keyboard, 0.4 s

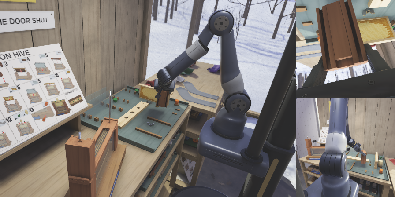R 138 476 1121, 10 66 75, -99 0 13, 66. Base. Camera 639, 4 43 90, 100 -9 0

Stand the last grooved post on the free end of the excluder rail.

> d1 w1 x10 B 1 54 0.0
